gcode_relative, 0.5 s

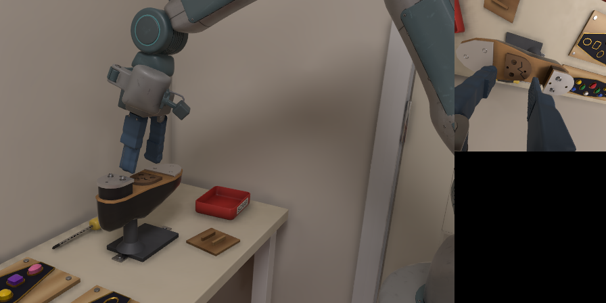R 623 133 175, 20 11 -97, -10 99 9, 59. Camera 50 686 438, 52 -80 -28, -83 -55 4

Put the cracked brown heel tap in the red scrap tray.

G91 G1 X0.0 Y1.2 Z-1.8 A0.5 B-0.1 C-0.3 S59.5
